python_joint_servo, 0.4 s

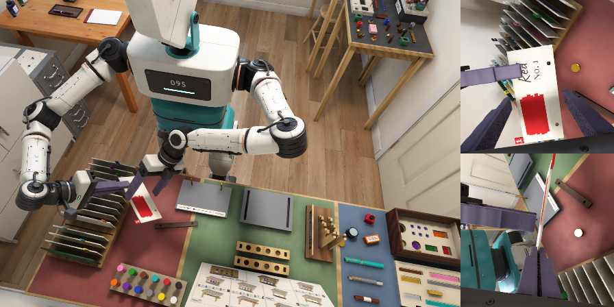R joints 66 39 -60 77 -60 104 0, 415 -135 192, -52 57 -64, 44 -47 -77, 2. L joints 108 21 -111 123 -124 49 -19, 430 -69 190, 43 -48 -77, -52 57 -64, 93. Torso joints 385. Base. Camera 743 226 1032, -53 -4 -85, -16 99 5
right.servo_j([1.159, 0.675, -1.052, 1.340, -1.052, 1.816, -0.002])
right.gripper.move(0.002)
left.servo_j([1.876, 0.370, -1.935, 2.139, -2.159, 0.847, -0.327])
left.gripper.move(0.093)
torso.move(0.385)
base.move(0.000, 0.000, 0.000)

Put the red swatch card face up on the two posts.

right.servo_j([1.159, 0.676, -1.051, 1.341, -1.052, 1.816, -0.003])
right.gripper.move(0.000)
left.servo_j([1.841, 0.349, -1.941, 2.108, -2.198, 0.844, -0.309])
left.gripper.move(0.053)
